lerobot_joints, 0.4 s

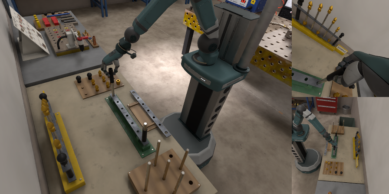R joints 22 21 118 4 -3, 559 -185 224, -1 -3 -100, 94 -33 0, 16, tips 15 33 124, 24 63 125, 6 64 125. Torso joints 628. Base. Camera 881 586 837, -43 -59 -69, -83 55 5
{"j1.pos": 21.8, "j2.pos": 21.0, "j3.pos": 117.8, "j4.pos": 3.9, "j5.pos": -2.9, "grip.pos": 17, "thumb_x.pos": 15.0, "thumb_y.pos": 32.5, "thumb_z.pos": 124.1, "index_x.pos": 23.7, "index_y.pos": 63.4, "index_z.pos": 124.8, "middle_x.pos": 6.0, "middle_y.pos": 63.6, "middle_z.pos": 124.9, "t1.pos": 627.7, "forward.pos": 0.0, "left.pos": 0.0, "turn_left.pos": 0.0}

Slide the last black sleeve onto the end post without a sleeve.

{"j1.pos": 21.8, "j2.pos": 30.5, "j3.pos": 119.0, "j4.pos": -6.8, "j5.pos": -3.0, "grip.pos": 1, "thumb_x.pos": 16.1, "thumb_y.pos": 41.3, "thumb_z.pos": 121.1, "index_x.pos": 22.9, "index_y.pos": 59.0, "index_z.pos": 123.5, "middle_x.pos": 6.1, "middle_y.pos": 59.9, "middle_z.pos": 123.2, "t1.pos": 627.7, "forward.pos": 0.0, "left.pos": 0.0, "turn_left.pos": 0.0}
